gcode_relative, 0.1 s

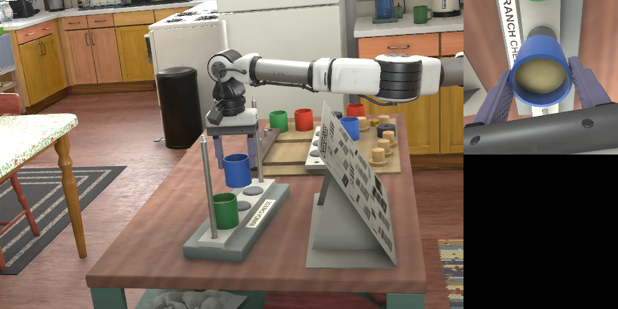R 850 195 1011, 0 0 -100, 100 2 0, 61. Base. Camera 530 1575 1501, 22 -92 -31, -98 -20 -10

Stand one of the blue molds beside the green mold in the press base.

G91 G1 X0.2 Y0.8 Z-9.3 A0.0 B0.0 C0.0 S56.7
